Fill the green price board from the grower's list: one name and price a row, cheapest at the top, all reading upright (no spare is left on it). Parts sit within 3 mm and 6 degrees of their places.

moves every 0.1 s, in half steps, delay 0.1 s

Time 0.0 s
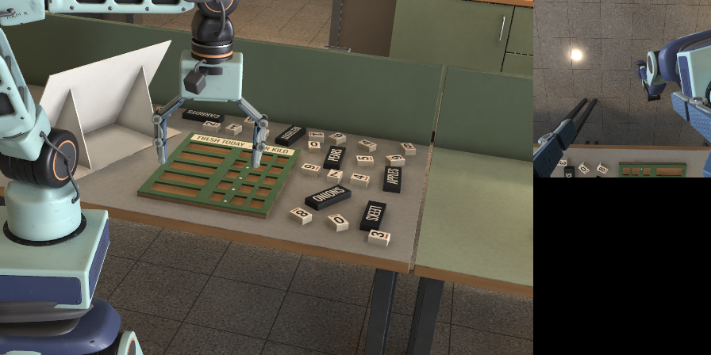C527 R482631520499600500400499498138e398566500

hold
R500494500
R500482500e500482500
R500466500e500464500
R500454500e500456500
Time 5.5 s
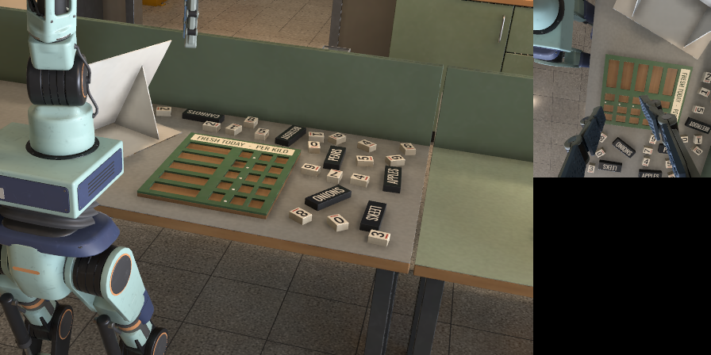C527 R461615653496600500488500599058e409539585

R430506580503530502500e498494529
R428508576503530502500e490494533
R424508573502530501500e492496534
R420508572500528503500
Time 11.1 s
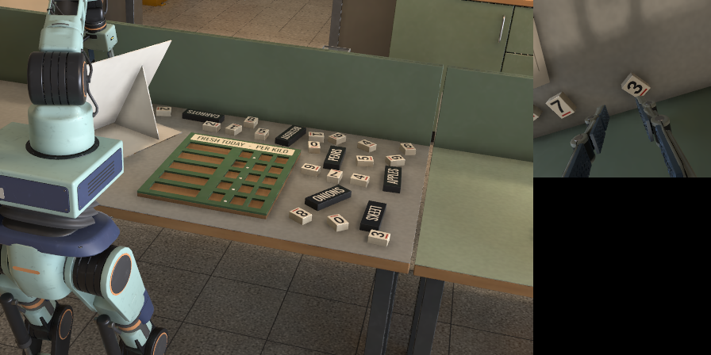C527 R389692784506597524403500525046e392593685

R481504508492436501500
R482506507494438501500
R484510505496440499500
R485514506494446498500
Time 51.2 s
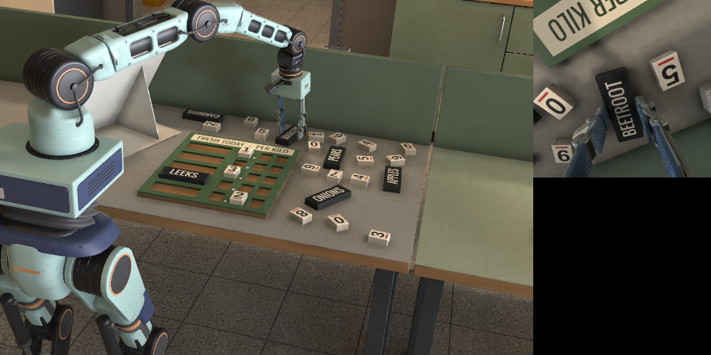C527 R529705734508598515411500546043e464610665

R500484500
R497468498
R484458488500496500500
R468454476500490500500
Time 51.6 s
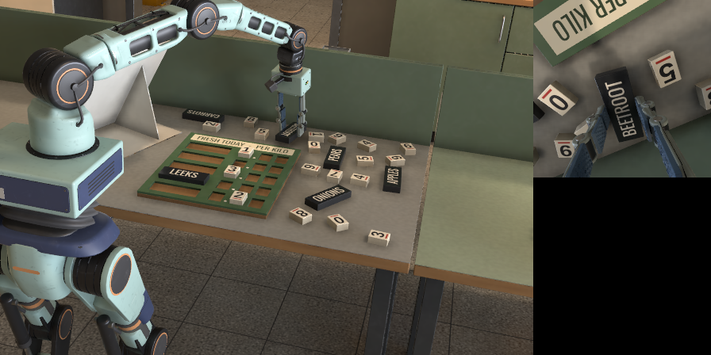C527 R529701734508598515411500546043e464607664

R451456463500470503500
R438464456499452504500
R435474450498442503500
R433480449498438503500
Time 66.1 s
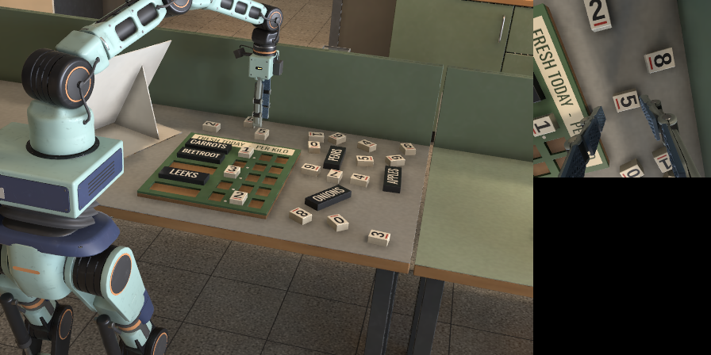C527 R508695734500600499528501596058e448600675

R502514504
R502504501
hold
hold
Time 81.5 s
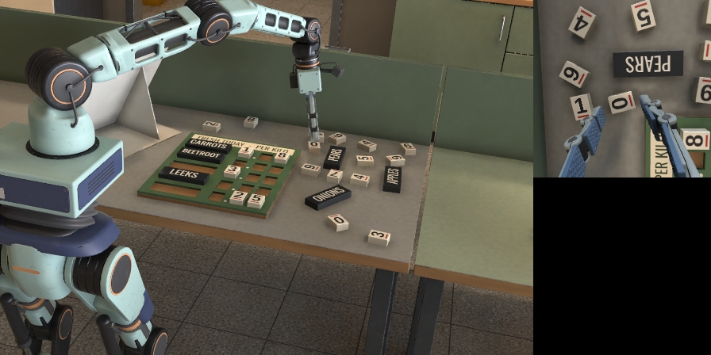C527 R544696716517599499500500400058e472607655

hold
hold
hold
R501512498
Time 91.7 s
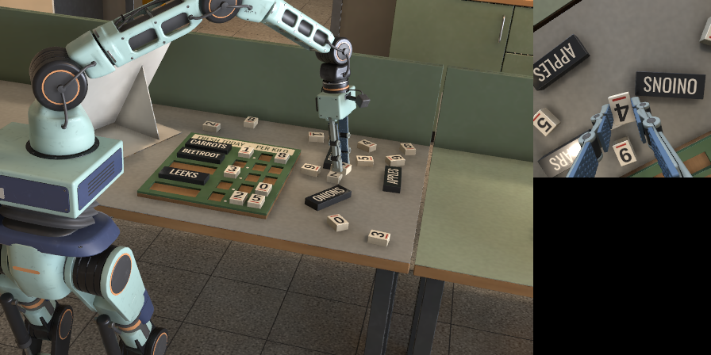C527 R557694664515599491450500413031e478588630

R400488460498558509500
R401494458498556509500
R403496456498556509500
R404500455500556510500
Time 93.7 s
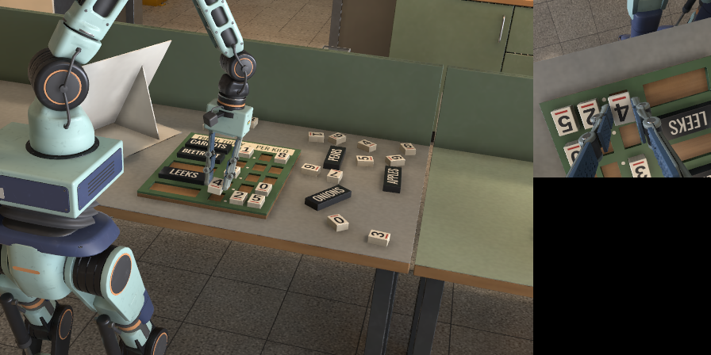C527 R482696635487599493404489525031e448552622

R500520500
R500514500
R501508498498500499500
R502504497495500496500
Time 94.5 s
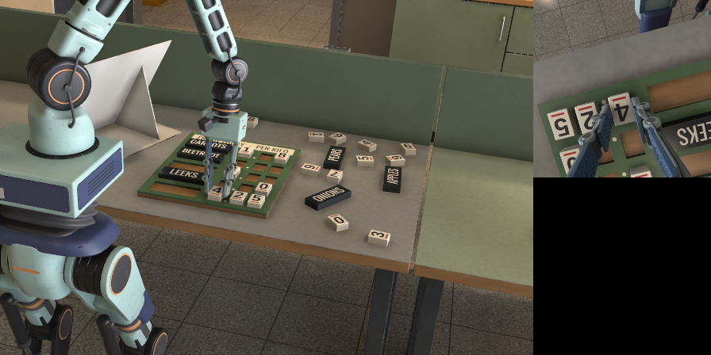C527 R481701635495599485403498525031e448554629

R499504502
hold
hold
R500500500500500500510
R500500500500500500506
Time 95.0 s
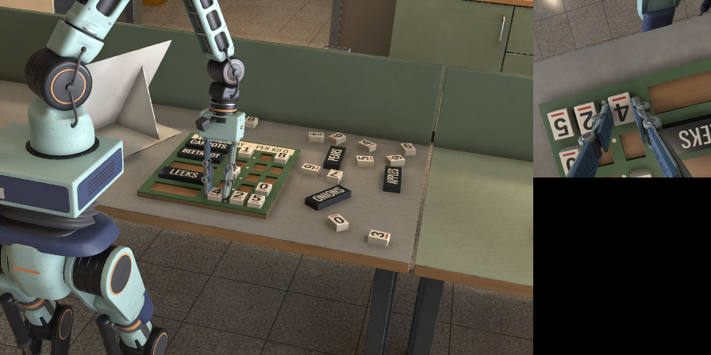C527 R481702635496598483403500525031e446555633

hold
hold
R500498500
R500484500
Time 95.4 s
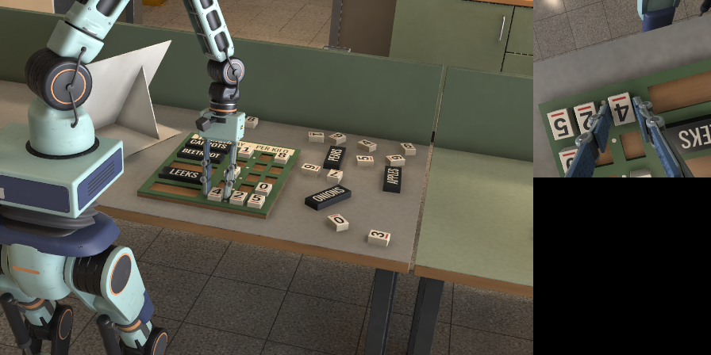C527 R481702635496598483403500525037e446555633

R504470498
R522466491
R546472482500500500521
R572480474503500500500
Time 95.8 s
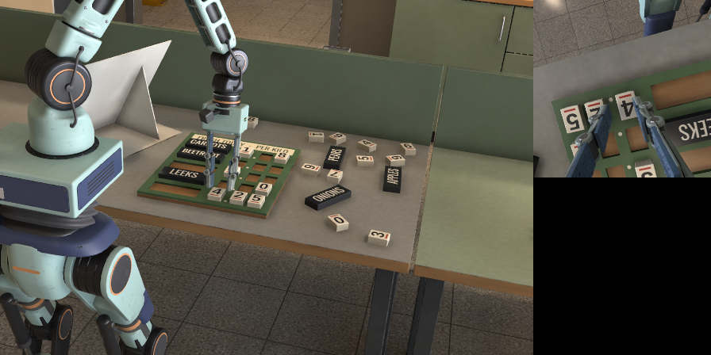C527 R485696634496598483403501525037e444552630

R593482467504502498500
R601488463506504499500
R602492462506504499500
R603496460505502496500
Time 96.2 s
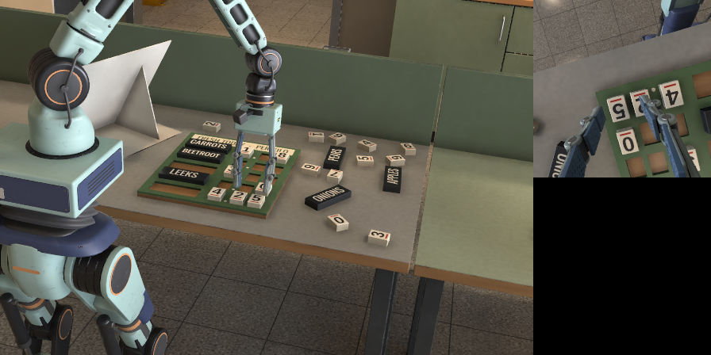C527 R505692627496599486404500527058e451555624

R602496462505502496500
R603498460507504498500
R601502456507504498500
R601504453506504495500
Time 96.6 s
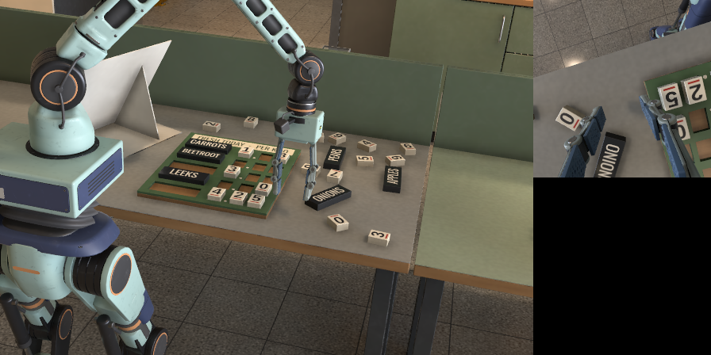C527 R527692618496600491404499529058e463563617

R598504454506504495500
R599502452505502496500
R602502452505502496500
R599504455506504495500
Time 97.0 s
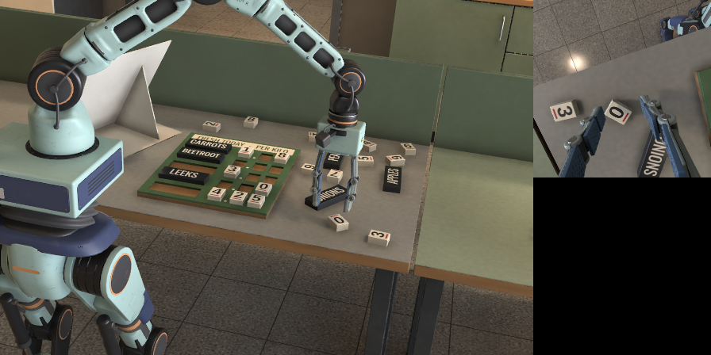C527 R549692607497600496405499531058e475575610

R597504458506504495500
R589508465505502496500
R571516476
R544524485
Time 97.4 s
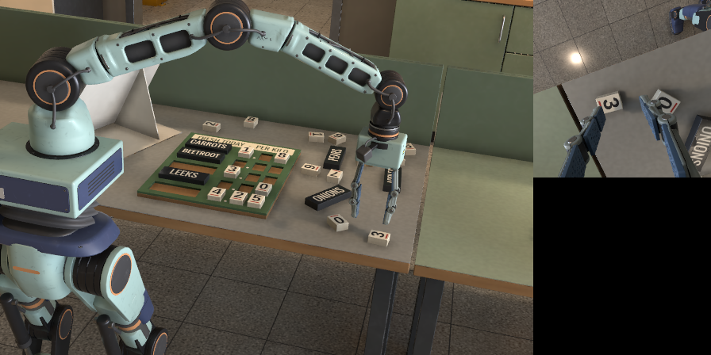C527 R569694599498600500406498534058e486594602

R519528494
R507518498
hold
hold
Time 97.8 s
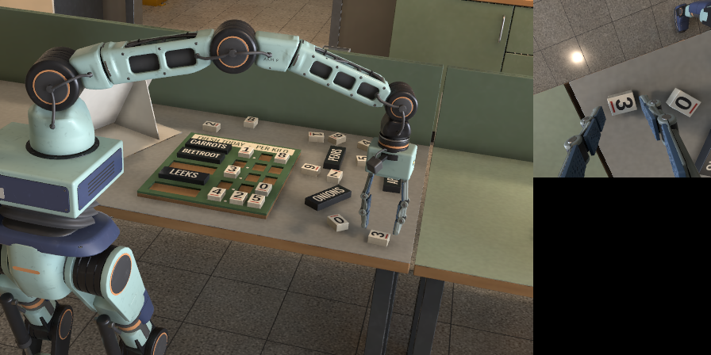C527 R573698598499600500406499533058e489605601

hold
R500510500
R500522500
R499528502
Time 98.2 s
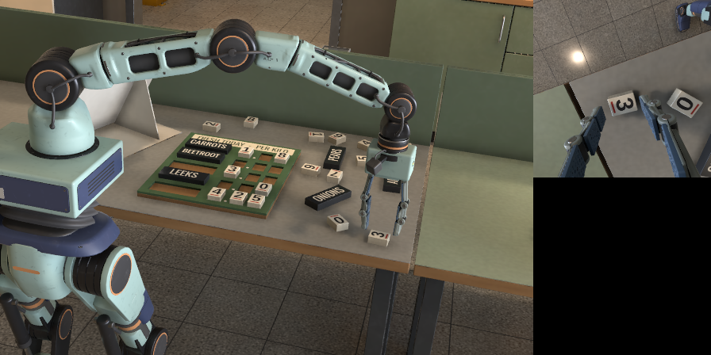C527 R573700597500600500406500533058e489605601

R500524500
R500516500501500498500
R500510500501500498460
R500504500500500500460
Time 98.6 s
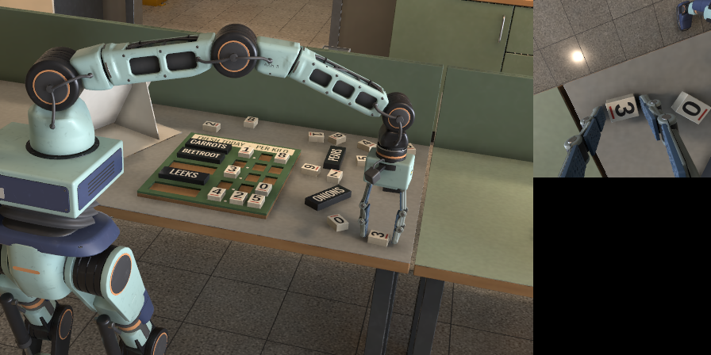C527 R573704598500600500406500533058e490607601

R500502500500500500460
R500500500500500500460
R498500499500500500490
R500500500500500500490
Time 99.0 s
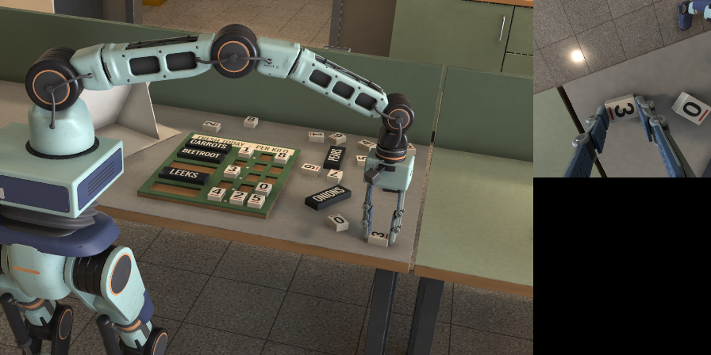C527 R573705598500600500406500533043e490607601

R500498500500500500490
R500484500
R496468502
R484462511500502500500
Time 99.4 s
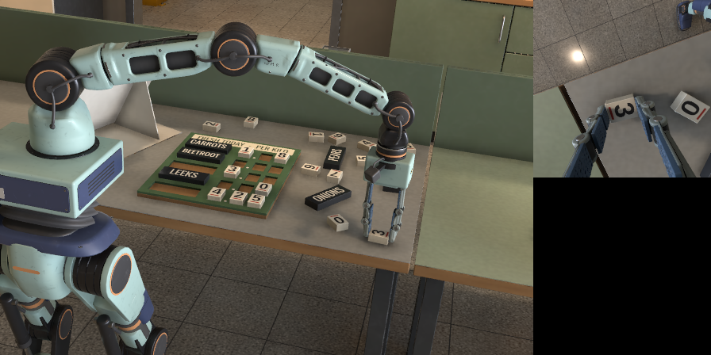C527 R573702598500600500406500533043e490606601

R469464524500504500500
R449468541497516500500
R430476552496530502500
R420484560496542502500
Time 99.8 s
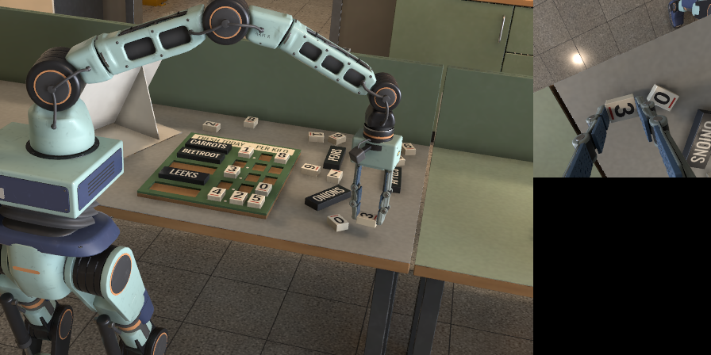C527 R564695604501600499409501542043e485592604

R417488560496548502500
R417492560496548502500
R415496559496548502500
R415498556495550504500
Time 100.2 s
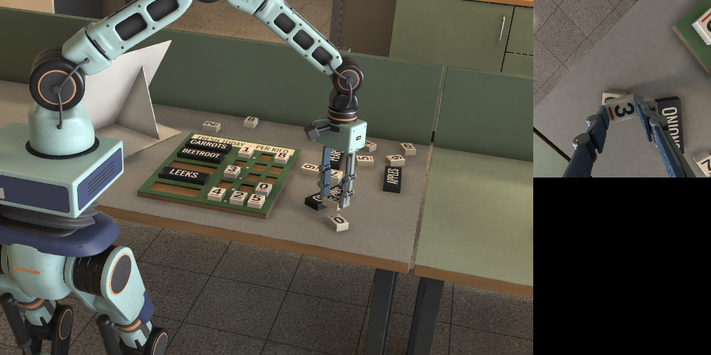C527 R546693617500600496430503571043e474576616

R412498554496550505500
R410498552496550505500
R410496550496550505500
R408496548496548505500
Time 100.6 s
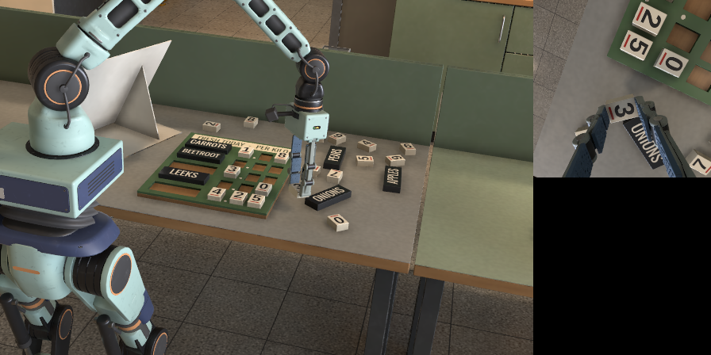C527 R527692629497600494461505592043e464567627

R409496547496548505500
R409496547496550505500
R409496547498548506500
R409498547499546504500
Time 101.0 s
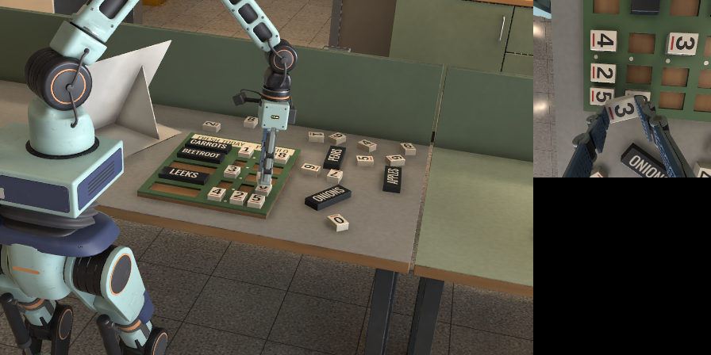C527 R506691639492599493498507600043e452560635

R415502546499542504500
R428508538499528504500
R445514529499514504500
R467520517500506503500
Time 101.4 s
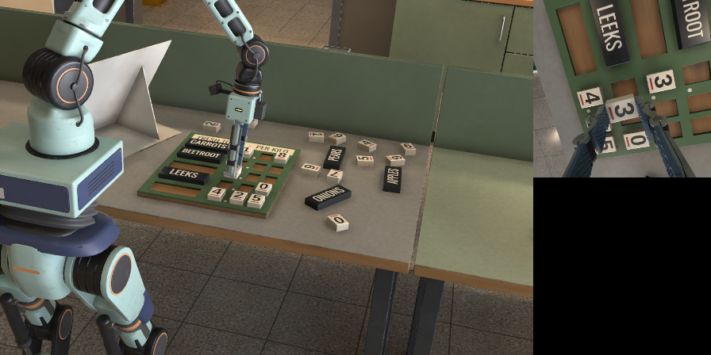C527 R489692648488599495523508597043e443556639

R486524509
R495516504
hold
hold
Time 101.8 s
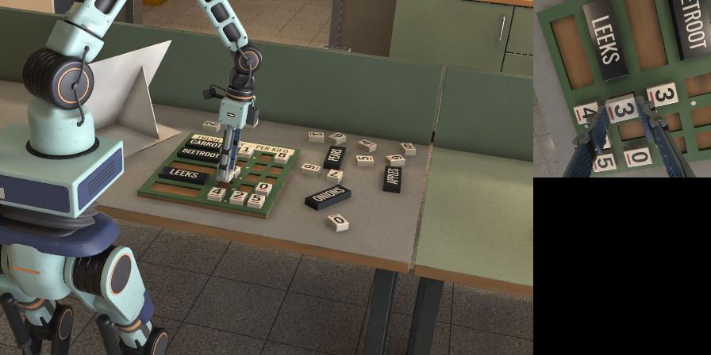C527 R486696650487599495525508597043e443557642

R498510499500500497500
R497520500500498497500
R497520500
R500514500
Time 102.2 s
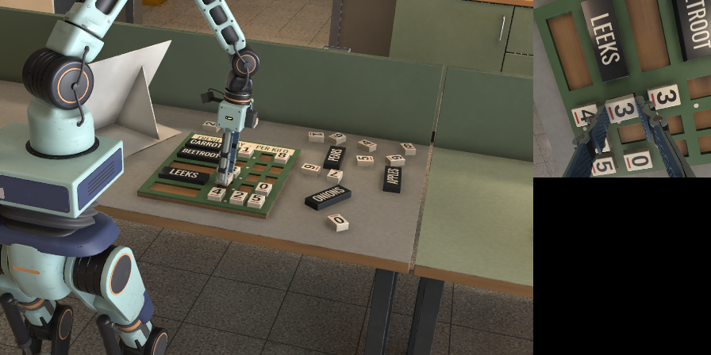C527 R485699650488599495524508597043e443558642

R502508501501500498500
R503504502501500496500
R502504501504500488500
R497506498507500480500
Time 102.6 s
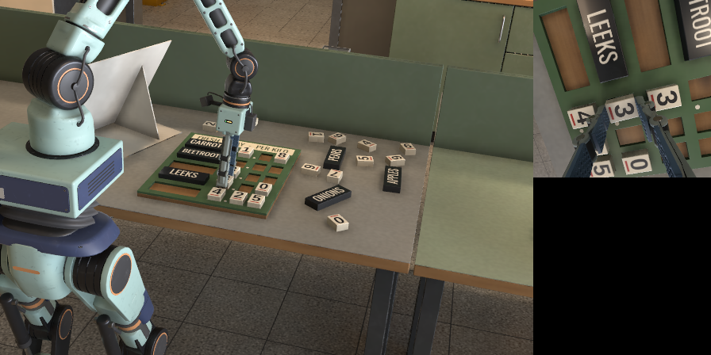C527 R486701650491599495524507597043e444559643

R495506496506500482500
R497504498503500492500
R498504499501500498500
hold
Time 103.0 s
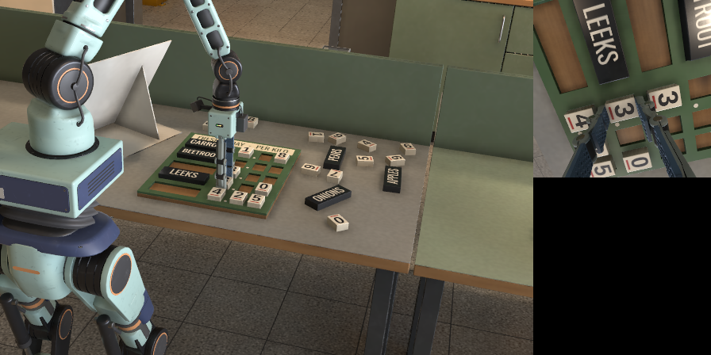C527 R485702650501600500525500597043e442556640

hold
R500500500500500500510
R500500500500500500506
hold
hold
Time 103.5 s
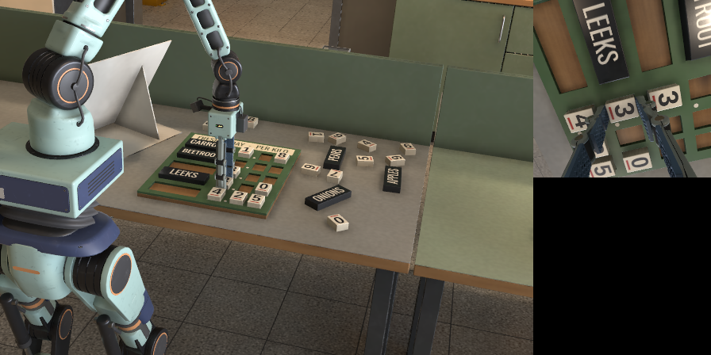C527 R485702650501600500525500597049e442556640

R500496500
R500482500
R503468502500500500506
R518456509500494500500
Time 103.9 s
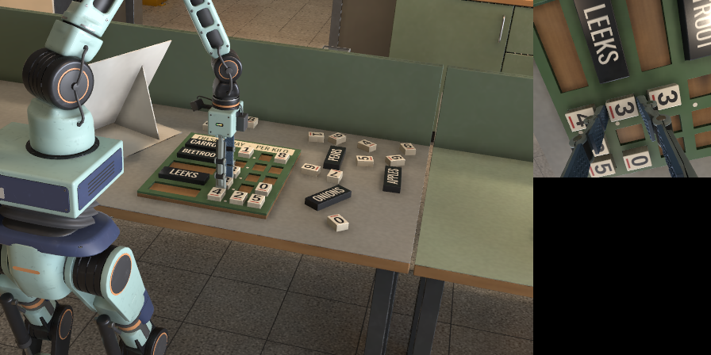C527 R485700650501600500525500597049e440555640

R541452519500484500500
R562458527499464502500
R576470535499446502500
R583482540500438500500
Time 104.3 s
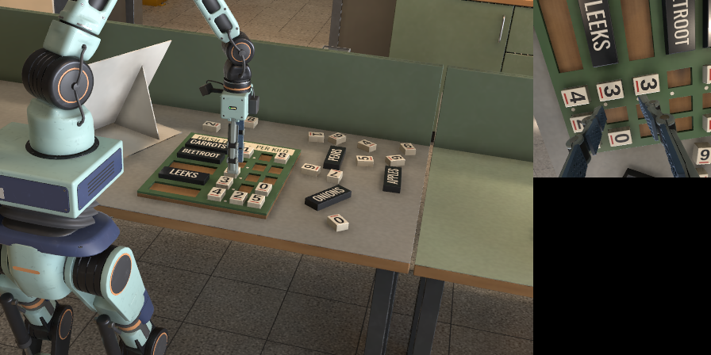C527 R493691654501600500510500599055e439553638

R580490540500436500500
R579498545500434500500
R578504546501434498500
R576508545501436498500
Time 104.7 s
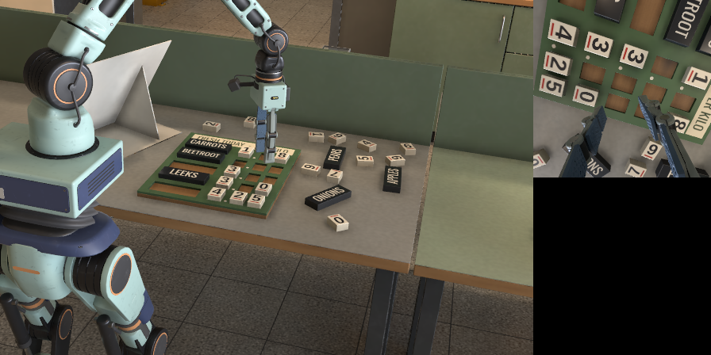C527 R511688663500600499462500593055e450560639

R575508544501436498500
R573512543501436498500
R571516542501438498500
R568524539501448498500
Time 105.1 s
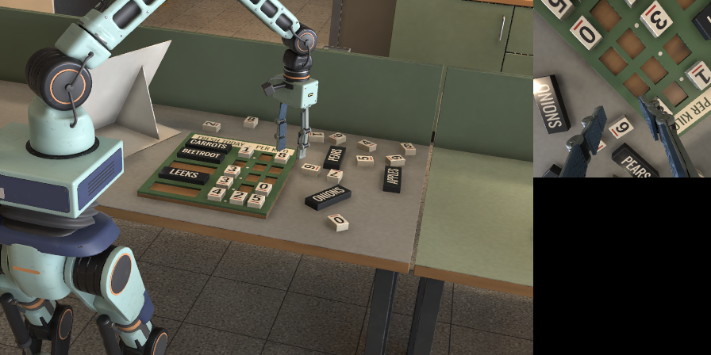C527 R526689671500600500427500568055e462572640

R557530533501462498500
R536532522501480498500
R517530510
R505518504
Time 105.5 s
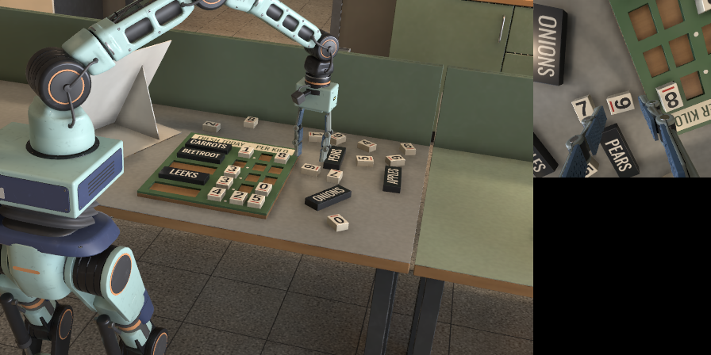C527 R540696680499600500407499537055e471586643

hold
hold
hold
R501512498
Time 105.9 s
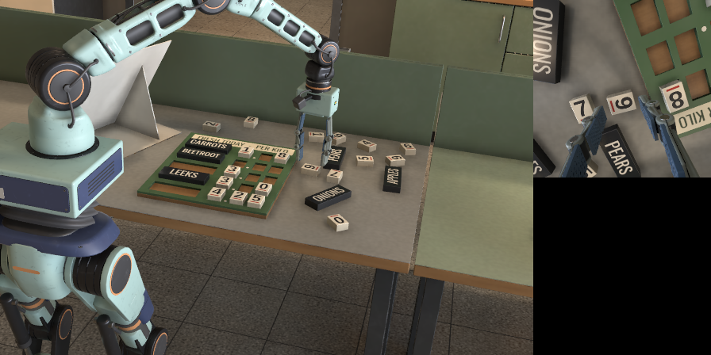C527 R540698680500600500407500538055e472588643

R501524498500498500500
R501528498
R500524500
R500518500
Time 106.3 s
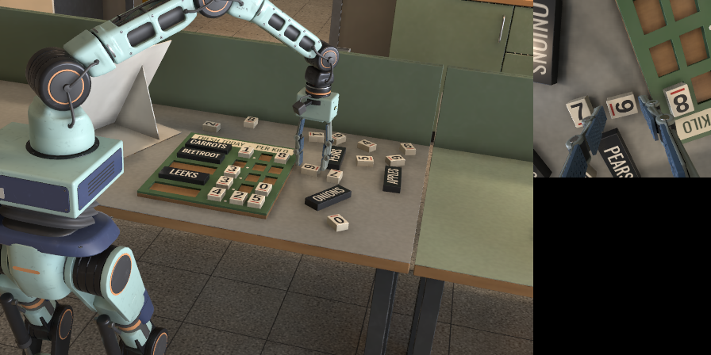C527 R541702680500600500407500537055e473590643

R500510500500500500460
R500504500500500500460
R500500500500500500460
R500500500500502500460
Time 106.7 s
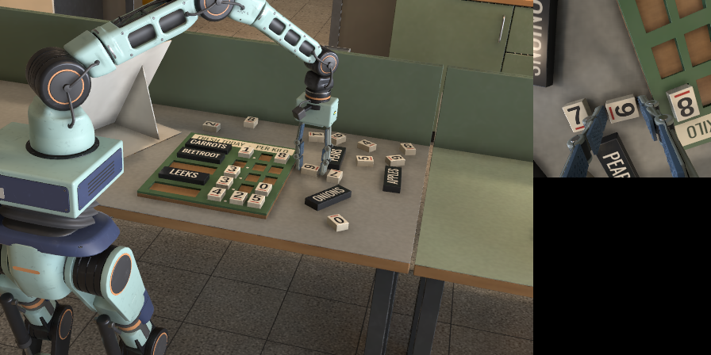C527 R541705680500600500407500537048e473592644

R500500500500500500490
R500500500500500500490
R500496500500500500490
R500484500
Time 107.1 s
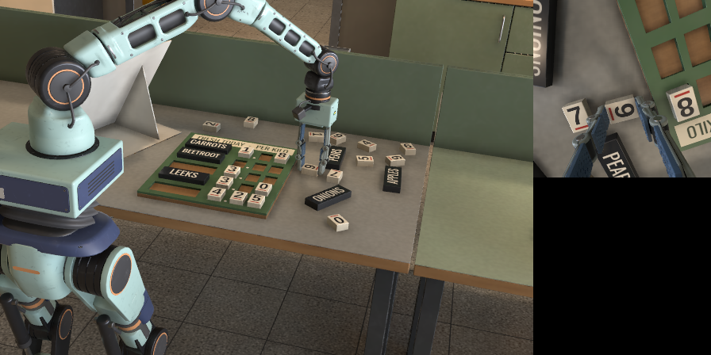C527 R541705680500600500407500537043e473592644

R498468499500502500500
R490456493500510500500
R479452484497522500500
R471458478496540499500
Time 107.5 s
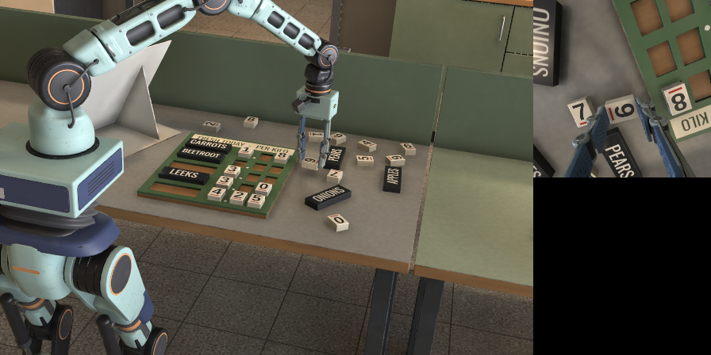C527 R540699679500600500408500540043e471587643

R467470477494556501500
R465480476493562502500
R465484473493560502500
R465486471495560504500
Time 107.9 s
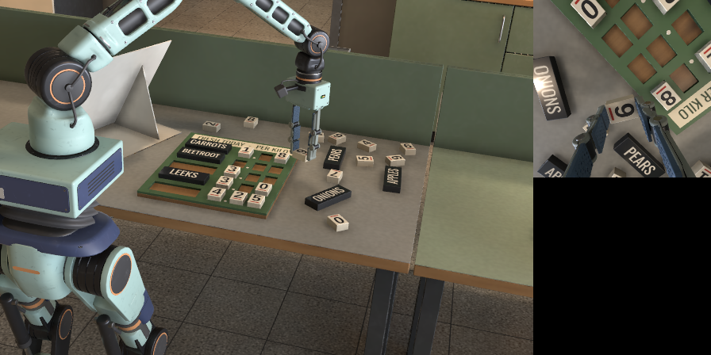C527 R534692675500600497426502567043e464578644

R463488469495562504500
R462494471494560505500
R463498472494560505500
R463502472496560505500
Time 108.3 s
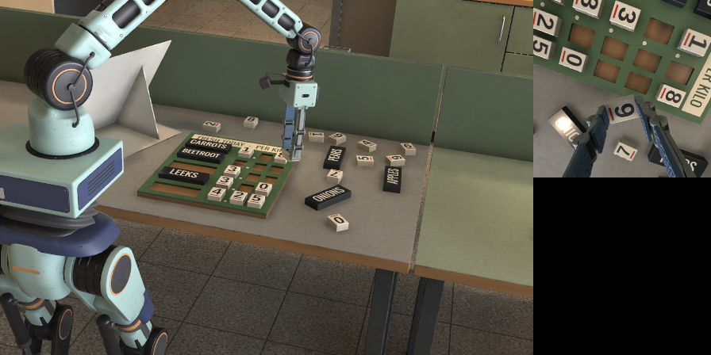C527 R525689668495600494470505595043e459572645

R462506471496560505500
R463514472496554505500
R467524475498544506500
R479528484499524504500
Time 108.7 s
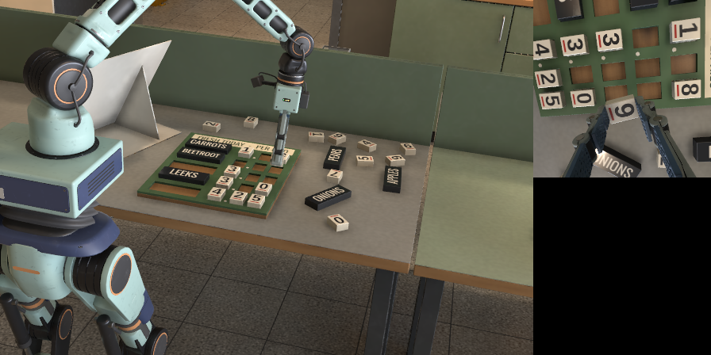C527 R516691661490599494514507599043e456570646

R493528492
R498518499
R500506500
R500500500501500498500
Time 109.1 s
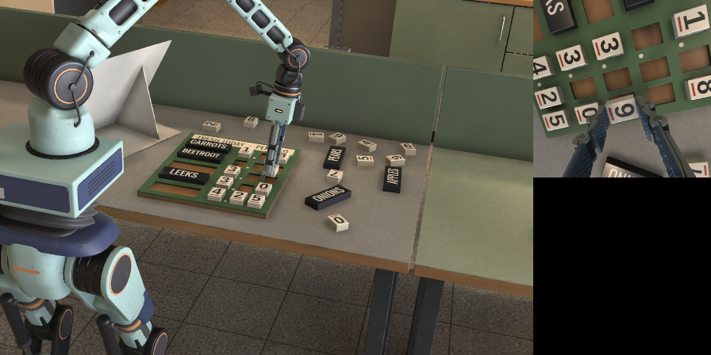C527 R514696659487599495525508597043e457571646

hold
hold
R498512499498500499500
R497522498
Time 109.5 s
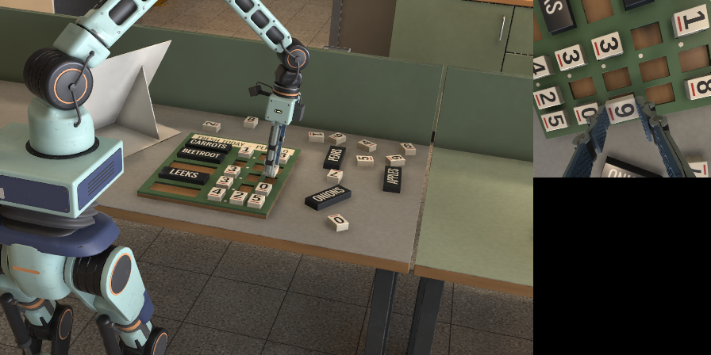C527 R514696659488599495525508597043e457571646

R497522500
R502514501501500498500
R502508501
R502504501501500496500
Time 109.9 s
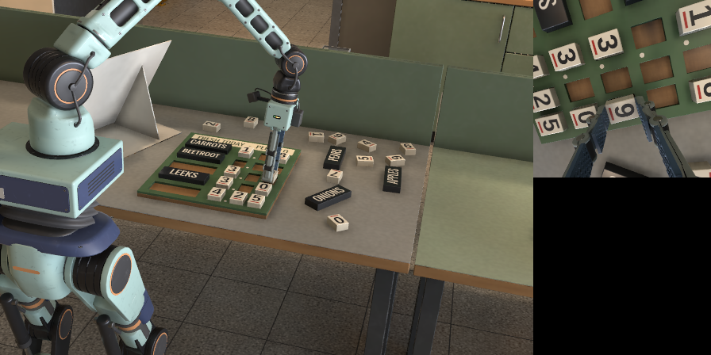C527 R513700659488599495525508597043e458573647

R500504500505500486500
R496506499507500480500
R496504499506500485500
R496504499503500492500
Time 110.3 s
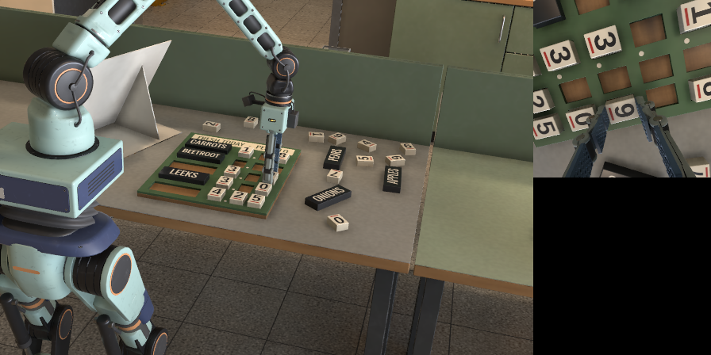C527 R513702659497600498525502597043e455569646

R498504499
hold
hold
hold
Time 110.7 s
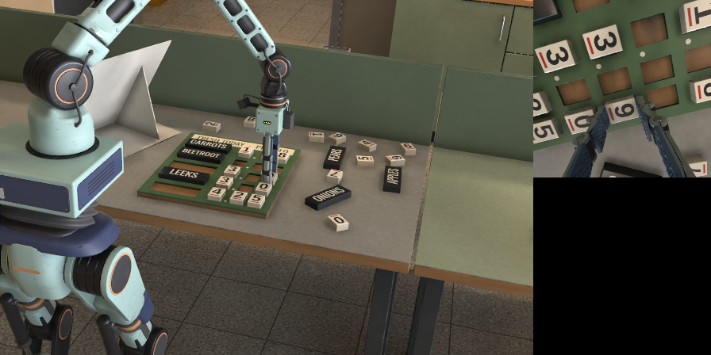C527 R513702659501600500525500597043e454568646

R500500500500500500510
R500500500500500500506
hold
hold
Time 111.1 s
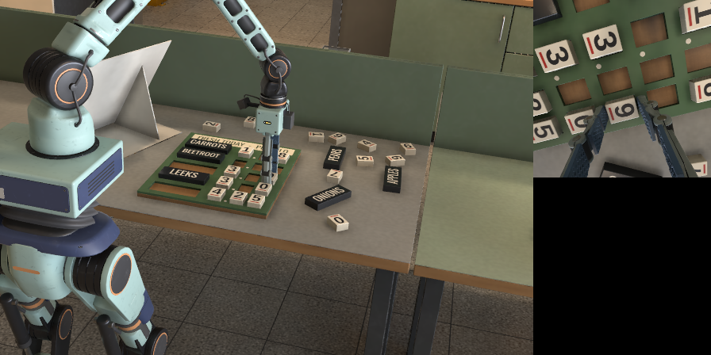C527 R513702659501600500525500597049e454568646

R500490500
R500476500
R510466503500500500509
R527462508
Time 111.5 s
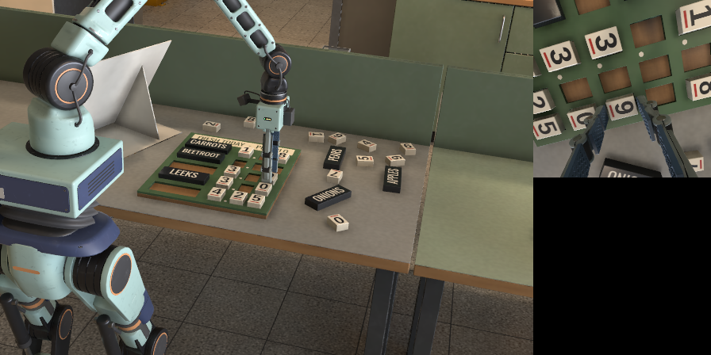C527 R513699659501600500525500597049e453567645

R550468513500502500500
R574476521500504500500
R589488528500506500500
R595494534502506501500
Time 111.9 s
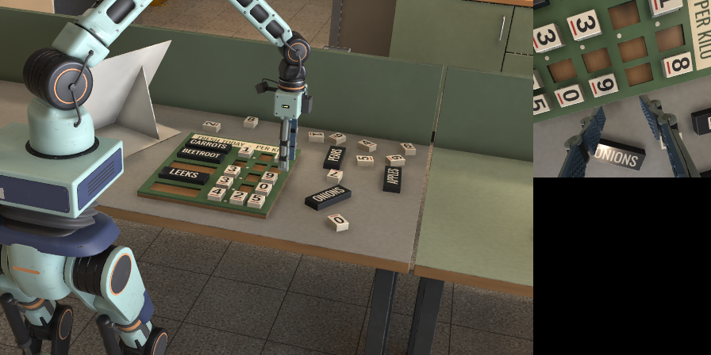C527 R526692663501600500527500596058e455569645

R593498533502506501500
R594500531501506498500
R588508526501504498500
R573516520501504498500
